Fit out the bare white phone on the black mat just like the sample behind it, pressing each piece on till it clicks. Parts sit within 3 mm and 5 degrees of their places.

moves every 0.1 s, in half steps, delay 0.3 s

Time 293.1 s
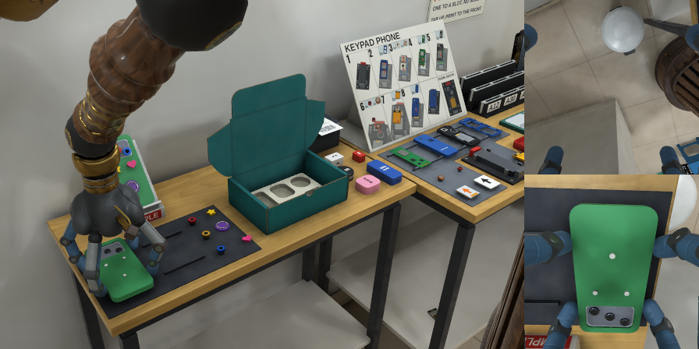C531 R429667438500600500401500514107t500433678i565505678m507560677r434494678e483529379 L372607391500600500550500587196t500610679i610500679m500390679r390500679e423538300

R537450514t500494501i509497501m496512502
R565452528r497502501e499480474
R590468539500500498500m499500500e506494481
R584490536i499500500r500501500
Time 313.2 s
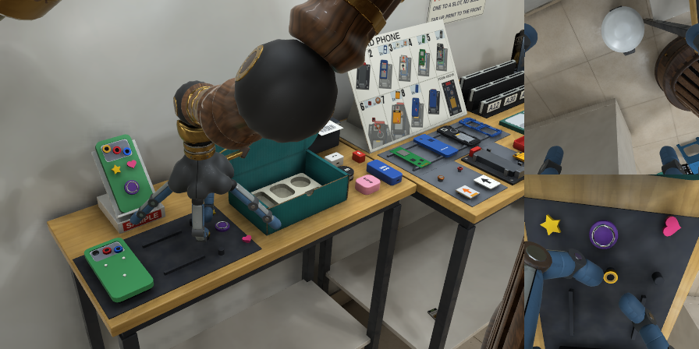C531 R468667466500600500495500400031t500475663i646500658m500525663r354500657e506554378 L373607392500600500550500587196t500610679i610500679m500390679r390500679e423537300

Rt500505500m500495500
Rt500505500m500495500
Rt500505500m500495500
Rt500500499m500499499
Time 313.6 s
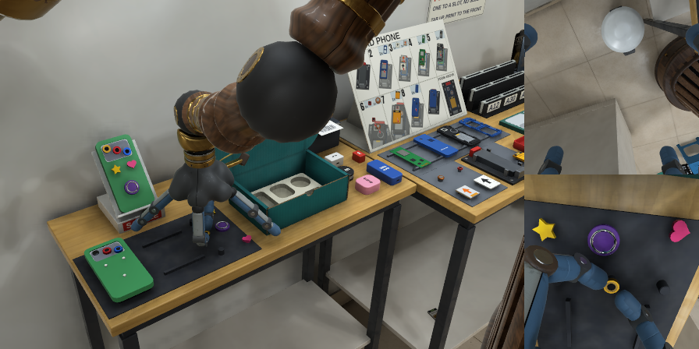C531 R468671466500600500495500400018t500481663i646500658m500519663r354500657e506555380 L373607392500600500550500587196t500610679i610500679m500390679r390500679e423537300

Rt500502498i497500502m500496496r503500503
Rt500503497i493500506m500495495r507500506
R504500500i492500506m500495497r507500506
Ri492500506m500496498r508500506
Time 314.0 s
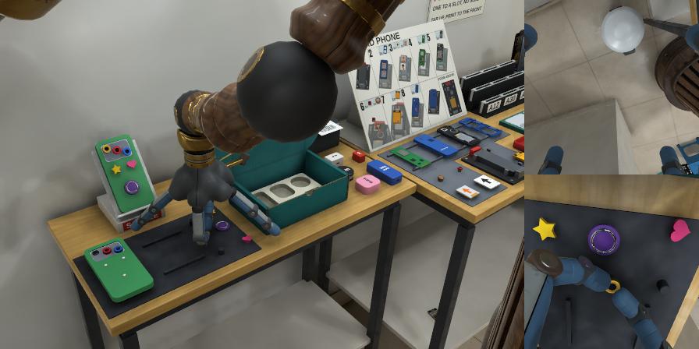C531 R468671466500600500495500400011t500485663i646500658m500516664r354500657e506555380 L373607391500600500550500587196t500610679i610500679m500390679r390500679e423537300

Ri492500506r508500506
Ri492500505r508500506
R504494500i492500505r508500505
R498484500i492500505r507500505
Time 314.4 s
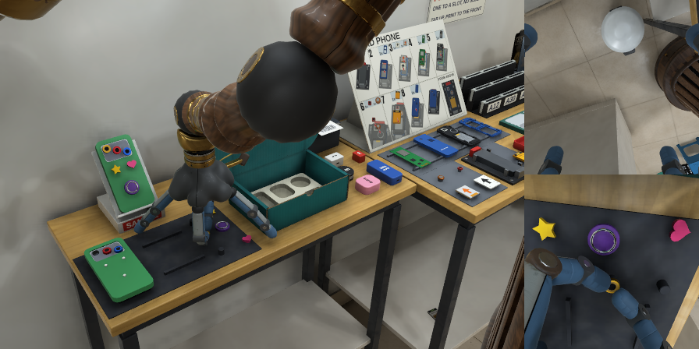C531 R468671466500600500495500400010t500485662i637500664m500515662r361500663e506555380 L373607392500600500550500587196t500610679i610500679m500390679r390500679e423537300

R477472491i493500504r506500503e490490497
R450464482i493500504r505500503e482482496
R415468470500494500500e469474504
R390476461500490500500r504500502e462472514
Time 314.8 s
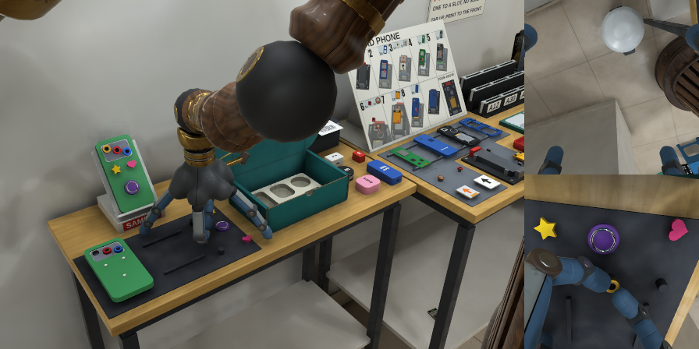C531 R468670466500600500495500400010t500485662i628500670m500515663r371500670e506554380 L373607392500600500550500587196t500610679i610500679m500390679r390500679e423537300

R380484460500486500500e461474526
R380490460500484500500e462476536
R384496460500482502500
R392500463500484502500
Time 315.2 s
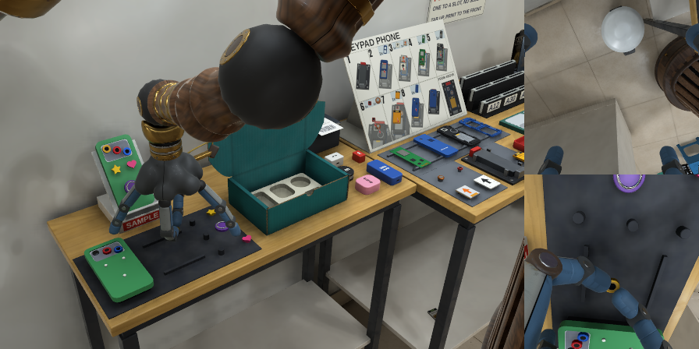C531 R453664460500600500498500400010t500485662i622500674m500515663r375500673e501549379 L373607391500600500550500587196t500610679i610500679m500390679r390500679e423537300

R415504472500488502500
R444508479500490504500
R473506489
hold
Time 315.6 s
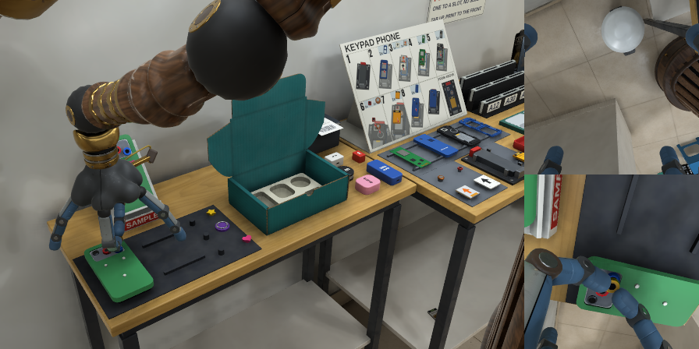C531 R427663451501600500510500401010t500485662i621500674m500515663r378500674e492544387 L372607392500600500550500587196t500610679i610500679m500390679r390500679e423537300

hold
hold
hold
hold
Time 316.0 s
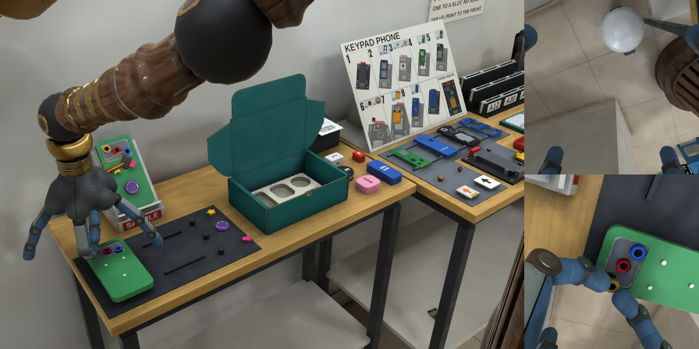C531 R416664447500600500516500401010t500485662i621500674m500515663r378500674e490543392 L373607392500600500550500587196t500610679i610500679m500390679r390500679e423537300

R502502502
R502506504
R502510502
R504510500
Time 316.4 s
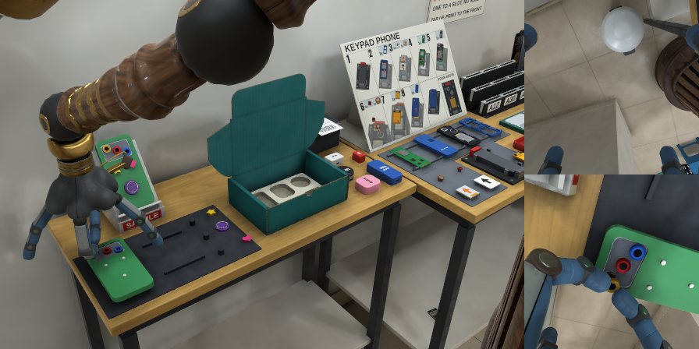C531 R416664447500600500516500401010t500485662i621500674m500515663r378500674e490543392 L373607392500600500550500587196t500610679i610500679m500390679r390500679e423537300

R504508500
R504506500
R504508500
R504508500
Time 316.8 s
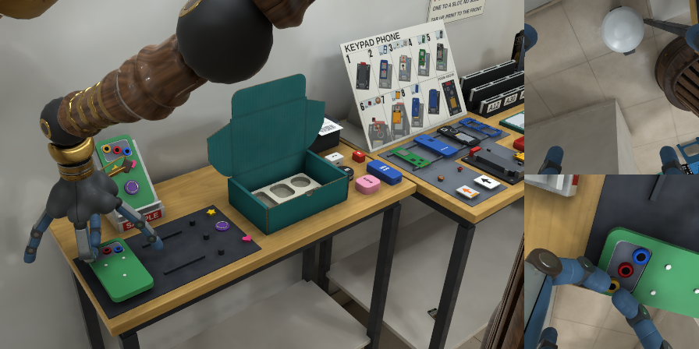C531 R415667447500600500516500401010t500485662i621500674m500515663r378500674e490543394 L373607392500600500550500587196t500610679i610500679m500390679r390500679e423537300

R504512500
R504514500
hold
hold
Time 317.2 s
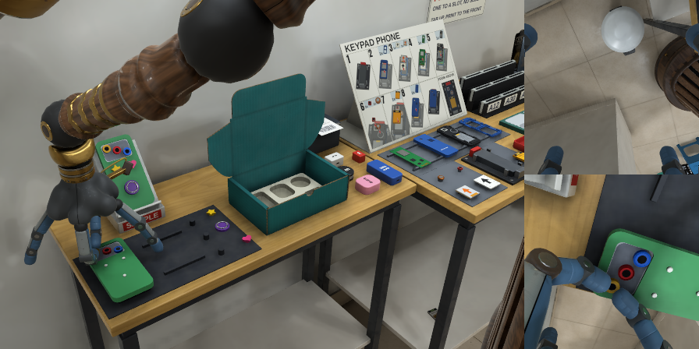C531 R415668447500600500516500401010t500485662i621500674m500515662r378500674e490544396 L373607391500600500550500587196t500610679i610500679m500390679r390500679e423537300

R506502501t500501500m500498500
R506494501t500500501m500499500
R504492500t500499500m500501500
R508488501t500498499m500502499
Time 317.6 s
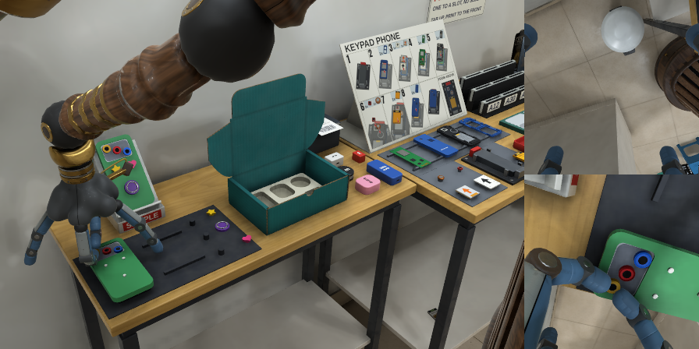C531 R415668447499600500516500401011t500485661i621500674m500515662r378500674e489544397 L373607392500600500550500587196t500610679i610500679m500390679r390500679e423537300

R526470501500508498500t500497499m500503499
R550454502498518498500t500495500i504500498m500505500r496500498
R582454506496526498500t500490501i514500492m500510501r486500491
R612462509497530494500t500486501i516500490m500514501r484500490e525504439
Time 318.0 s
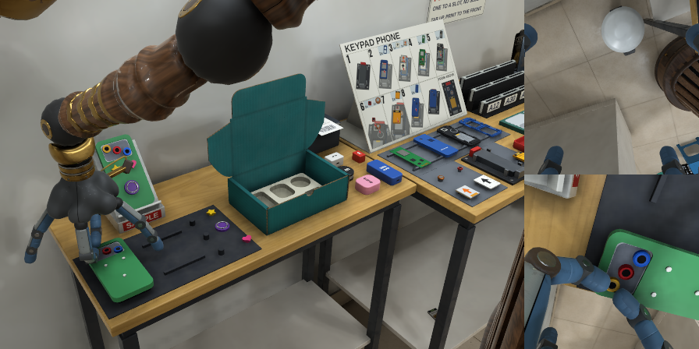C531 R415667448500600500516500401012t500484662i621500674m500516662r378500674e490543394 L372607392500600500550500587196t500610679i610500679m500390679r390500679e423537300

R628474511497532492500t500489501i516500489m500512501r484500489
R632482511497534494500i512500491r488500491
R632490511497534494500i508500493
R632494511497534492500i504500496r496500496e517504478
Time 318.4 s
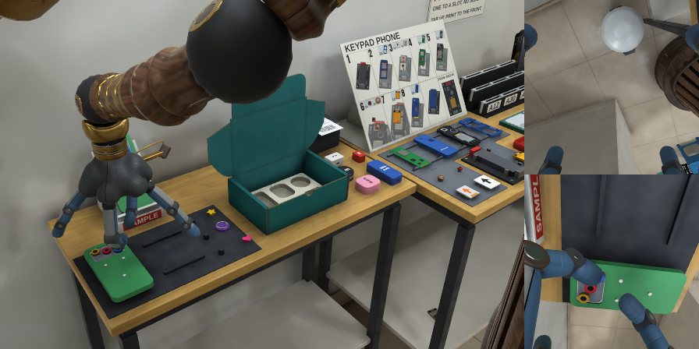C531 R435657449502600498495498400037t500471662i635500667m500527662r365500666e494543379 L373607391500600500550500587196t500610679i610500679m500390679r390500679e423537300

R632498511497534490500i502500498r498500498e516506486
R632502511497534490500i503500497e511506491
R632506511497532492500i503500497e508508497
R632510511497532492500i505500496e505510505
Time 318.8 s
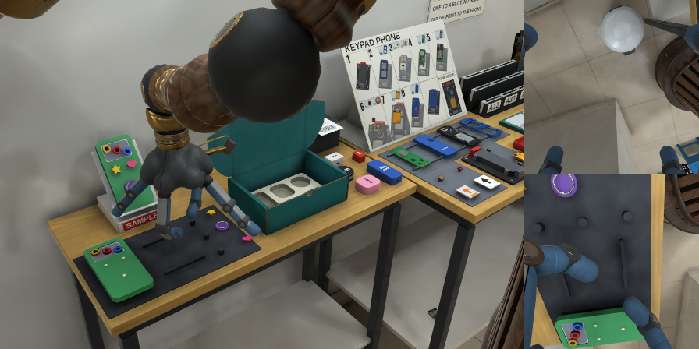C531 R463655452505600495469497405045t500467663i641500662m500532663r356500659e500543369 L373607392500600500550500587196t500610679i610500679m500390679r390500679e423537300

R626516511497532492500i505500496e505512511
R614522509497530492500e504514517
R586528508499524492500i503500497e504514521
R554532504499516494500e502514520
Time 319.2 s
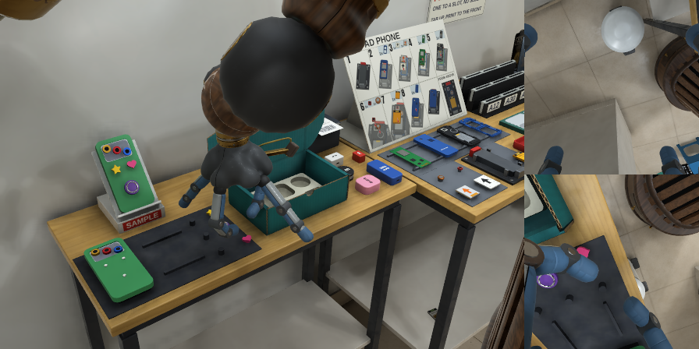C531 R492657455508599492446498416045t500467663i642500661m500532663r355500658e503545366 L373607392500600500550500587196t500610679i610500679m500390679r390500679e423537300

R528520501500508496500
R510506501500502498500
hold
hold
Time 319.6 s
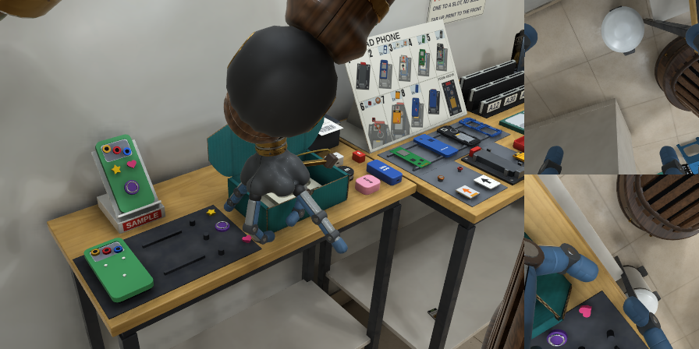C531 R508663457511599490433500425045t500467663i645500658m500532663r355500658e504548370 L373607392500600500550500587196t500610679i610500679m500390679r390500679e423537300

R493502491
R482506482
R478510477
R480514480
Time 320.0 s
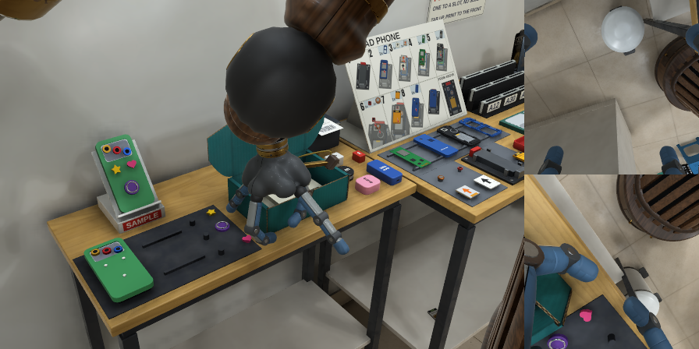C531 R508663457512599490433500426045t500467663i646500658m500532663r355500658e504548370 L372607391500600500550500587196t500610679i610500679m500390679r390500679e423537300

R487516488e504504502
R496516496
R504514500
R502512500
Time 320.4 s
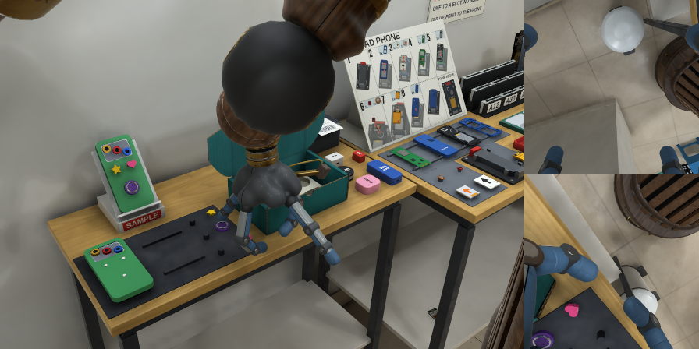C531 R503666452512599490433500426045t500467663i646500658m500532663r355500658e504546368 L373607391500600500550500587196t500610679i610500679m500390679r390500679e423537300

R492508497
R483504494r501500501
R475502491
R469500490r503501502
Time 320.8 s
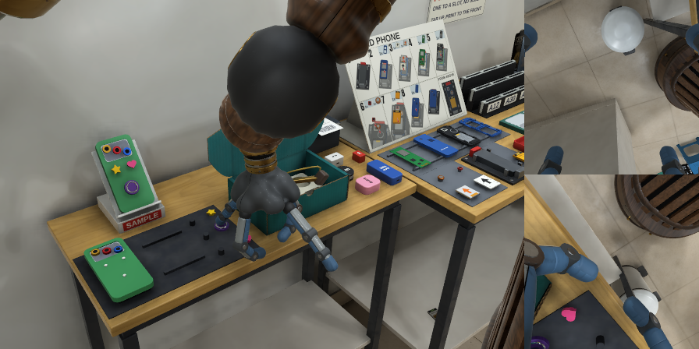C531 R502669452511599490433500426045t500467663i646500658m500532663r352500656e505547368 L373607392500600500550500587196t500610679i610500679m500390679r390500679e423537300

R467500490r503501503e491496507
R469500490r503501503e493498507
R475502489r503501503
R481502490
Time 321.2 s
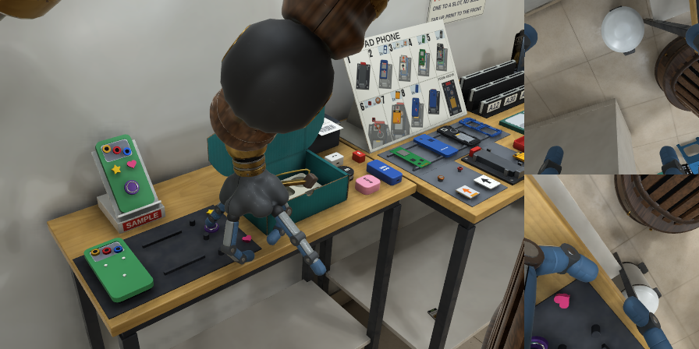C531 R496669450511599491433500426045t500467663i646500658m500532663r353499656e503546368 L373607392500600500550500587196t500610679i610500679m500390679r390500679e423537300

R491500495r504502504
hold
Rr504501504
R502502500r502500502
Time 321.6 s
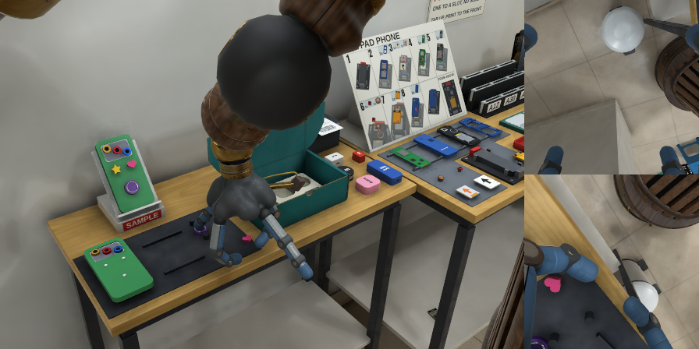C531 R491669448511599491433500426045t500467663i646500658m500532663r353499656e503545367 L373607392500600500550500587196t500610679i610500679m500390679r390500679e423537300

hold
R502500498496500498500
R498496496
R496490496
R498486498
R498482502r502500501
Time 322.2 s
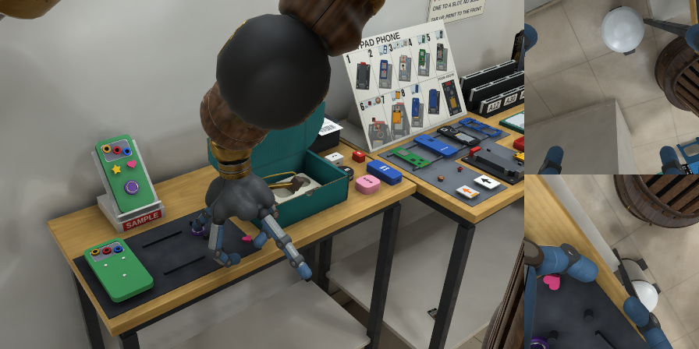C531 R490669447511599491433500426045t500467663i646500658m500532663r353500657e502544367 L373607392500600500550500587196t500610679i610500679m500390679r390500679e423537300

R486478516502504500500r500499500
R468478536505508505500e484496520
R445486556507510507500e479502540
R431500571509512509500e473504557
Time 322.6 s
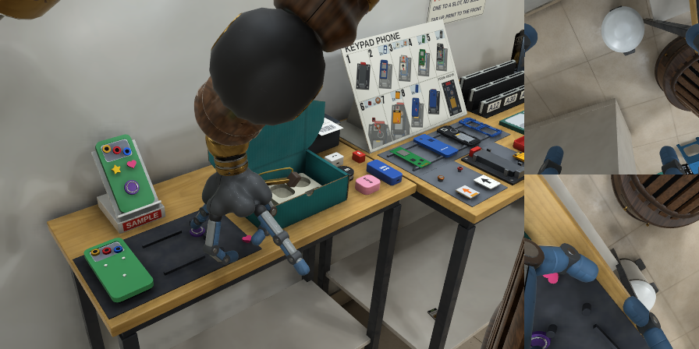C531 R489666447511599490433500426045t500467663i646500658m500532663r355500658e501543367 L372607392500600500550500587196t500610679i610500679m500390679r390500679e423537300

R427512576511512509500e474506565
R433518573511512509500e478508566
R449518556509510509500e486508555
R466516536507508509500e491508539
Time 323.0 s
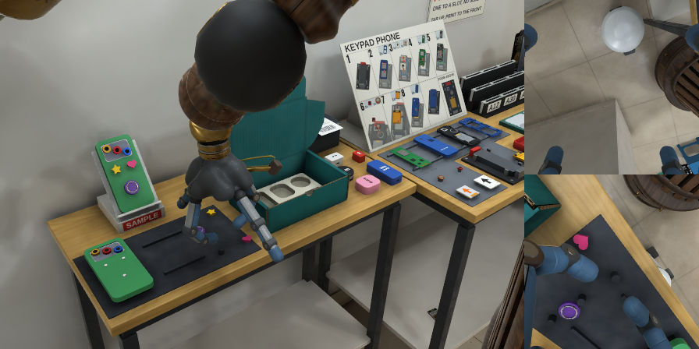C531 R477663458507600494428501431045t500467663i646500658m500532663r354500658e496542374 L373607391500600500550500587196t500610679i610500679m500390679r390500679e423537300

R482508518e497506522
hold
hold
hold
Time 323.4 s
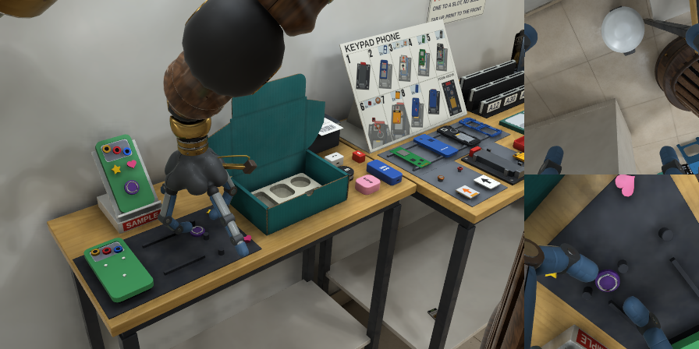C531 R464667471501600499422501437045t500467663i646500658m500532663r354500658e492544386 L372607392500600500550500587196t500610679i610500679m500390679r390500679e423537300

R500504502t500501500m500497500
R498510502t500504500m500495500
R498516502
R500520500m500495500
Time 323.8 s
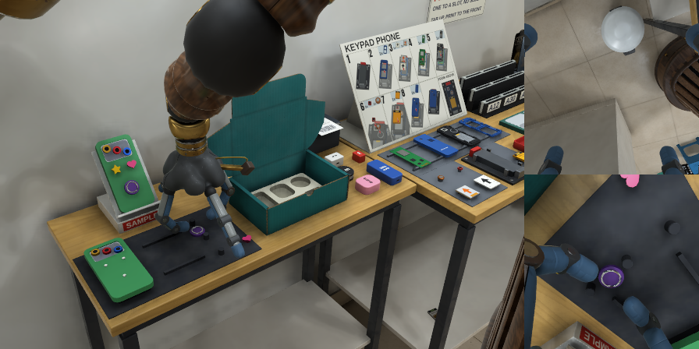C531 R464668471500600500422500437045t500467663i646500658m500532663r354500658e493544386 L373607391500600500550500587196t500610679i610500679m500390679r390500679e423537300

R502518500t500505500m500495500
R502514500t500505500m500495500
Rt500505500m500495500
Rt500504500m500495500
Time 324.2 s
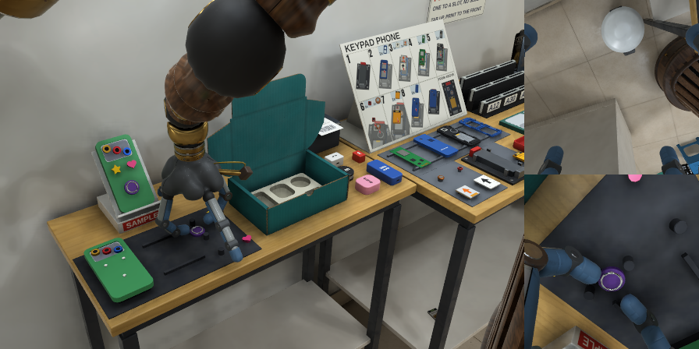C531 R463671472500600500422500437037t500471663i646500658m500528663r354500658e493545388 L373607392500600500550500587196t500610679i610500679m500390679r390500679e423537300

Rt500504500m500495500
Rt500500499m500499499
Rt500502498i497500503m500496497r502500501
Rt500503497i492500506m500495496r506500505
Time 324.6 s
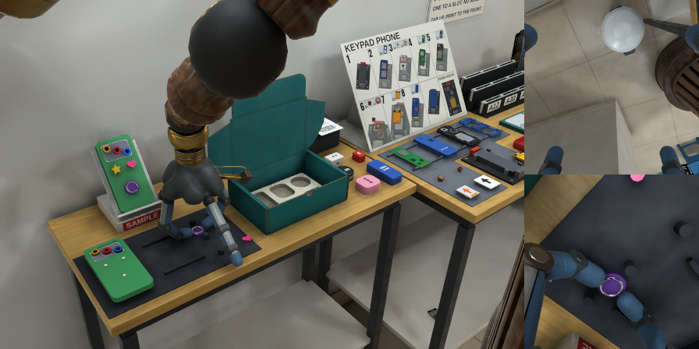C531 R463673472500600500422500437026t500477663i646500658m500522663r354500658e493546389 L373607392500600500550500587196t500610679i610500679m500390679r390500679e423537300

Rt500504498r508500506
Ri492500506r508500506
Ri492500506r508500506
R504492500i492500505r508500505
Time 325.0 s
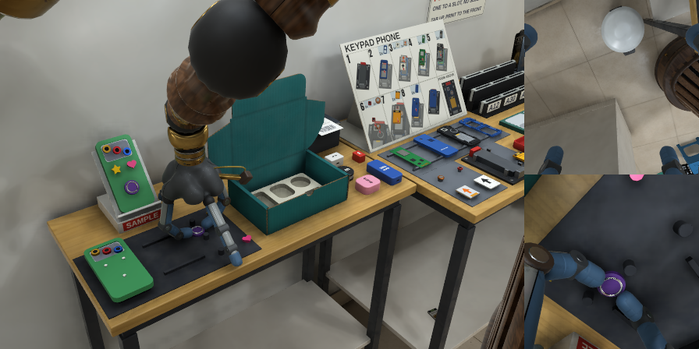C531 R462673471500600500422500437025t500477663i643500660m500521663r357500660e493546389 L373607392500600500550500587196t500610679i610500679m500390679r390500679e423537300

R504482498i492500505r508500505
R508462485500502500500i492500505r508500505
R510442469500506500500i494500504r507500504
R503426444500510500500i493500504r507500504e490458432
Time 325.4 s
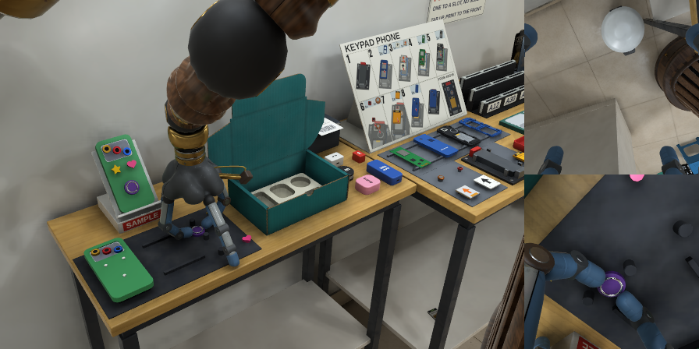C531 R463673472500600500422500437025t500477663i632500668m500522663r367500667e493546389 L373607392500600500550500587196t500610679i610500679m500390679r390500679e423537300

R489420422500512500500e493448421
R470436408498510498500e495446425
R451460404498508498500e497450439
R432488406e499464458
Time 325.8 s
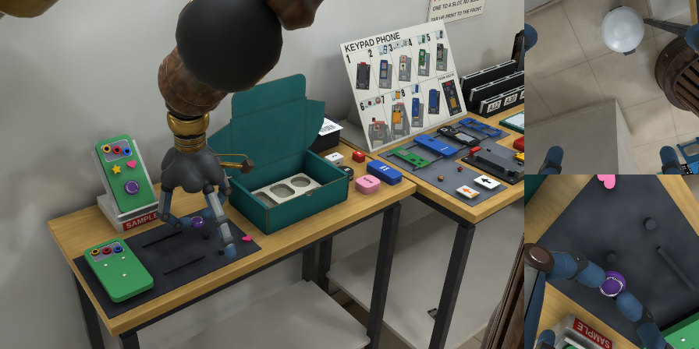C531 R463661465499600501420500440025t500477663i624500673m500522663r376500673e492539377 L373607392500600500550500587196t500610679i610500679m500390679r390500679e423537300

R421510414e498480480
R420532430e495498505
R424544447e493512525
R439544469
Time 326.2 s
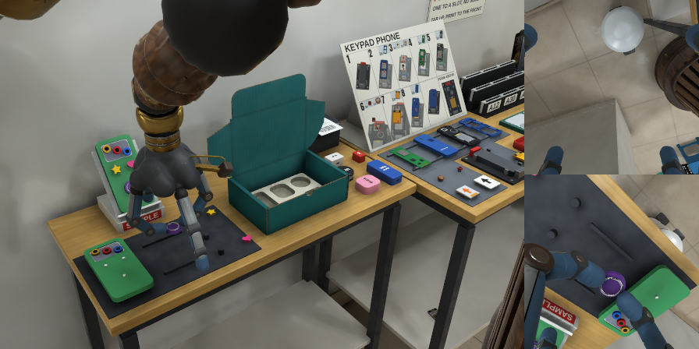C531 R453652443500600500416500445025t500477663i621500674m500522663r378500674e492528362 L373607391500600500550500587196t500610679i610500679m500390679r390500679e423537300

R459536485
R481520494
hold
hold
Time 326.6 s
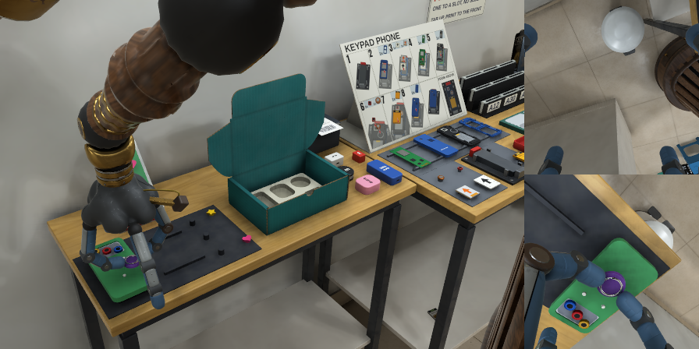C531 R437660431501600500416501445025t500477663i621500674m500522663r378500674e491529365 L372607392500600500550500587196t500610679i610500679m500390679r390500679e423537300

hold
hold
hold
hold
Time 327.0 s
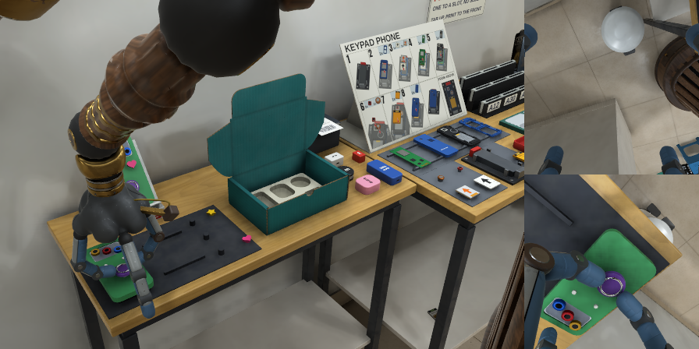C531 R434663430500600500416500445025t500477663i621500674m500522663r378500674e491531367 L373607392500600500550500587196t500610679i610500679m500390679r390500679e423537300

hold
R502504502
R502508504
R504510504
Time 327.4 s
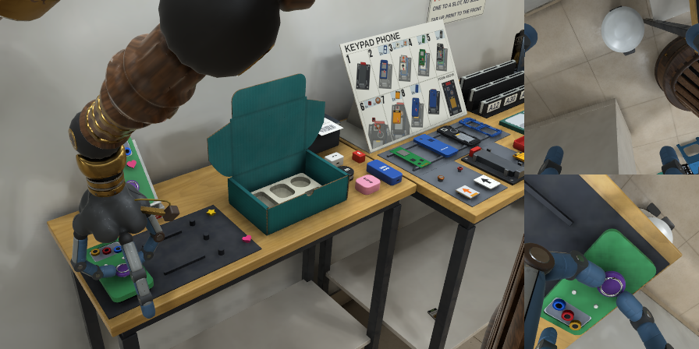C531 R434663430500600500416500445025t500477663i621500674m500522663r378500674e491531367 L373607392500600500550500587196t500610679i610500679m500390679r390500679e423537300

R502510502
R502510500
R502508500
hold
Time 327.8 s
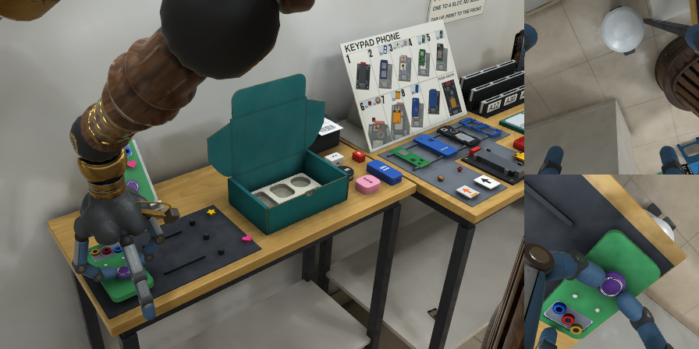C531 R434665431500600500416500445025t500477663i621500674m500522663r378500674e491532369 L373607392500600500550500587196t500610679i610500679m500390679r390500679e423537300

hold
R504500500t500503498m501496498
R504498500t500501499m500499499r501500500
Rt500499500m500501500r500499500
Rt500498500m500502500r500500501
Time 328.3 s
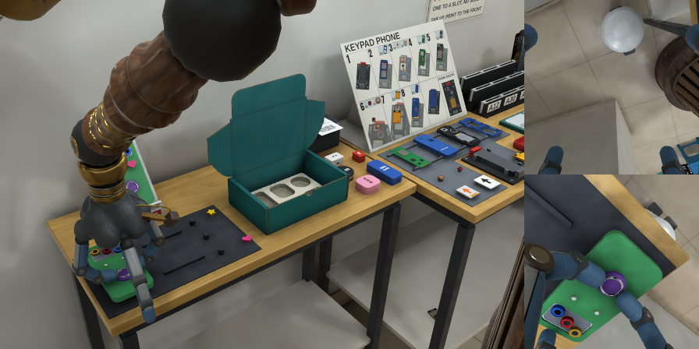C531 R433667431500600501416500445025t500477663i621500674m500522663r376499673e491533370 L373607391500600500550500587196t500610679i610500679m500390679r390500679e423537300

R502494500t500497500m500503500r500500501
R502490500t500497500m500503500
R504488500t500495500i504500498m500506500r497500498
R504488500t500497500i514500492r488501492
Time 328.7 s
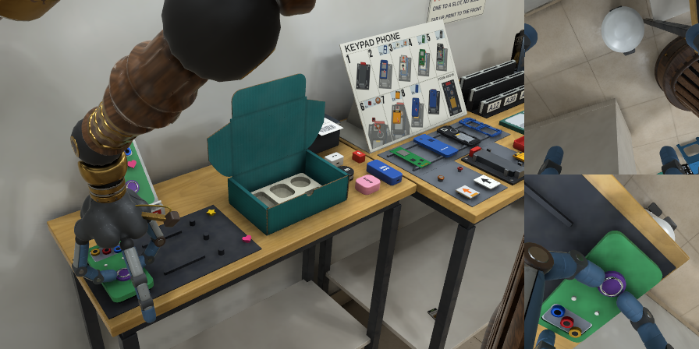C531 R433666431500600500416500445027t500476663i621500674m500523663r375499673e491533369 L373607392500600500550500587196t500610679i610500679m500390679r390500679e423537300

Ri519500488r486501490
Ri516500489m500501500r485501489
Ri511500491r489500492
Ri507500494r493500494
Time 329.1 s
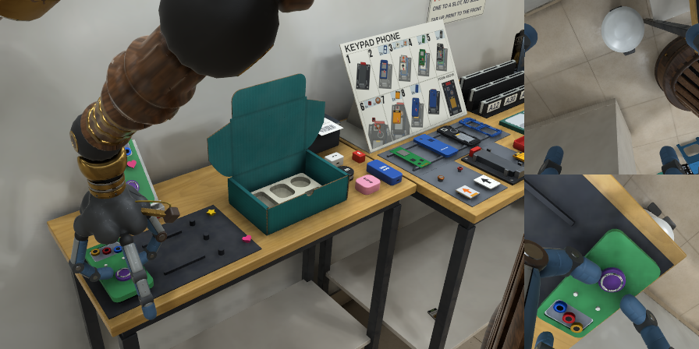C531 R434664431500600500416500445036t500471663i626500672m500528663r372499671e490531369 L373607392500600500550500587196t500610679i610500679m500390679r390500679e423537300

R500498500500500502500r496500497
R491498493497500506500
R480498486493502509500i501500499
R476496485493502511500
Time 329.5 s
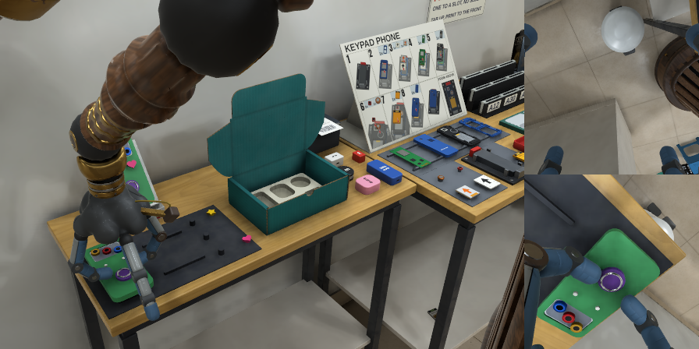C531 R433664431500600500416500445038t500471663i644500659m500529663r356500659e490531369 L373607392500600500550500587196t500610679i610500679m500390679r390500679e423537300

R479498488495500511500
R489504493497500508500
R498510498
R504516500
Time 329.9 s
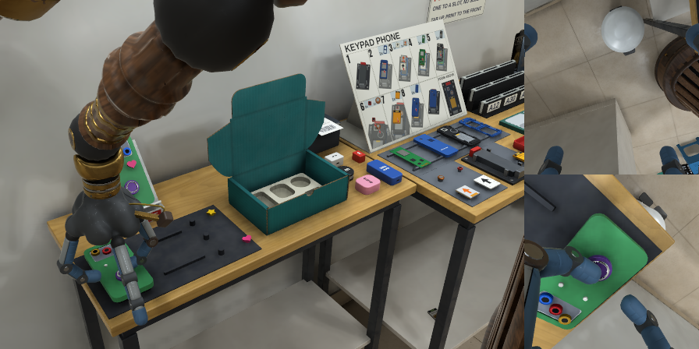C531 R428664428493600496416492446038t500471663i645500658m500529663r354500658e489530369 L373607392500600500550500587196t500610679i610500679m500390679r390500679e423537300

R504522500
R504528498t500497504
R502530498498500502500t500495507
R498528496t500492510
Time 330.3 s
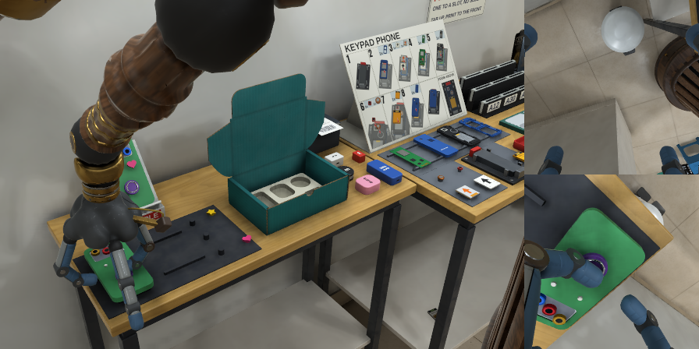C531 R427666427492600495416490446034t500475659i646500658m500529663r354500658e489531370 L373607392500600500550500587196t500610679i610500679m500390679r390500679e423537300

R498526496t500490512
Rt500488513
Rt500487515
R498522496t500490512m500497500e507518513
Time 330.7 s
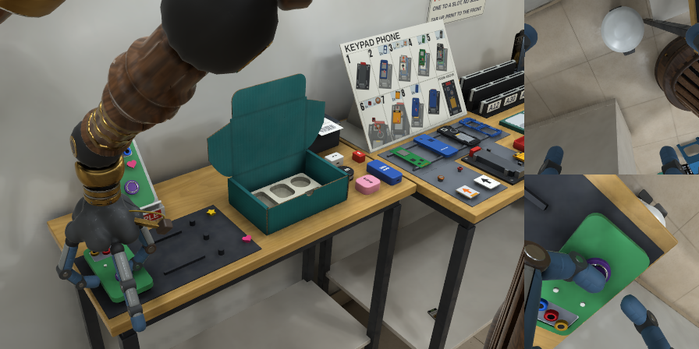C531 R428667428493600496416492446032t500478655i646500658m500529663r354500658e489532372 L373607392500600500550500587196t500610679i610500679m500390679r390500679e423537300

R498506496t500495509
R500492496t500497507
R502484498t500496505
R508480501t500499501i498500502m500496498r501500501
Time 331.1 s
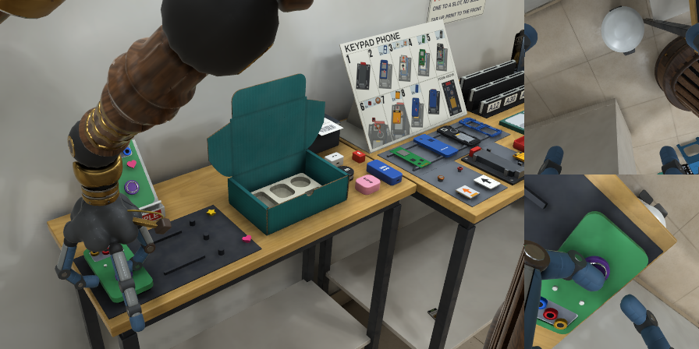C531 R428667427493600496416492446032t500476657i646500658m500527663r354500658e489532371 L373607391500600500550500587196t500610679i610500679m500390679r390500679e423537300

R529470511498502500500t500501500i501500500m500499500r500500499
R556464523496506498500m500501500
R584472536495508495500m500502501r499500499e499492494
R607484549495508491500r497500497e502504504
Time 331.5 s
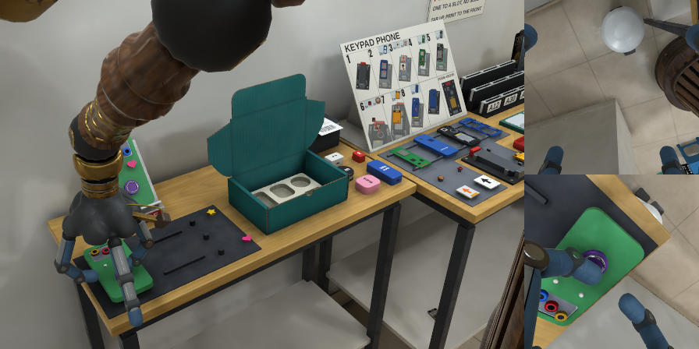C531 R428663427492600495416490446032t500473662i645500658m500524662r354500658e489530369 L372607392500600500550500587196t500610679i610500679m500390679r390500679e423537300

R616492556493510491500r497500497e500512514
R618498556493512491500r496500496
R621506554495510489500
R617508552495510489500r495500496e500526534
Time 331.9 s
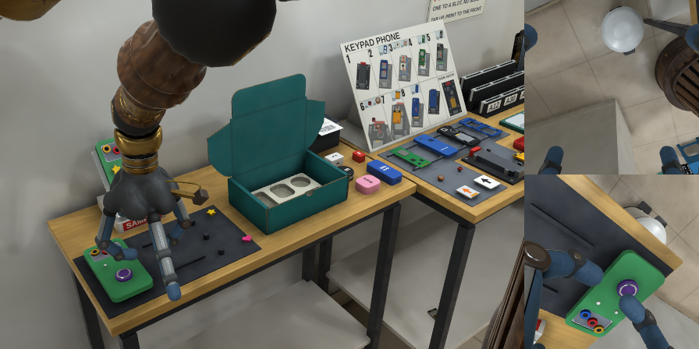C531 R447658436495600492413492452032t500474662i645500658m500526663r357500661e490528365 L373607391500600500550500587196t500610679i610500679m500390679r390500679e423537300

R613512551495510491500e503532541
R605516547495508491500e505532543
R584516538497506492500r499500499e504528539
R559514527499506494500e502522530
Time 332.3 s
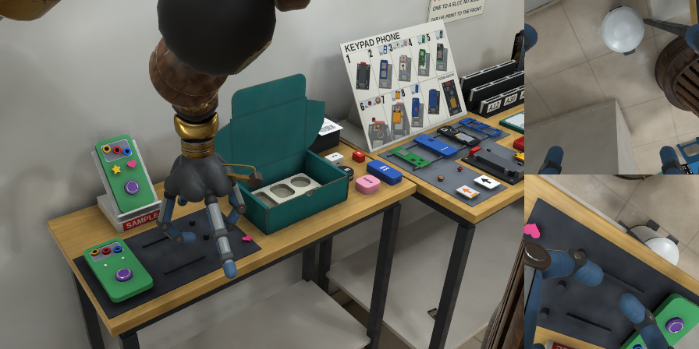C531 R470659447501599489409496459032t500474662i645500659m500526663r357500660e490532370 L373607392500600500550500587196t500610679i610500679m500390679r390500679e423537300

R531508514e502512518
Re501506508
hold
hold
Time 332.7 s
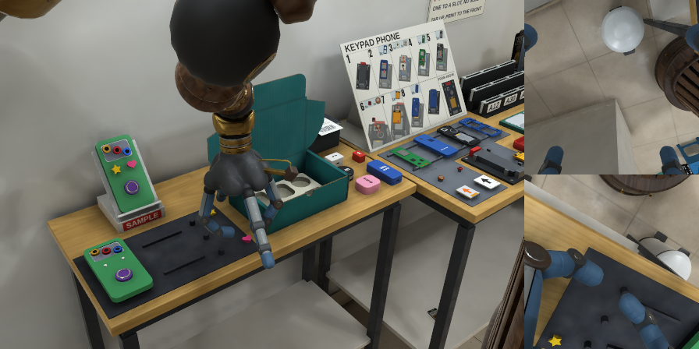C531 R488662456505599486407499464032t500474662i645500659m500526663r354500658e491537377 L373607392500600500550500587196t500610679i610500679m500390679r390500679e423537300

R490502497
R477506493498500500500
R471512491
R473516493
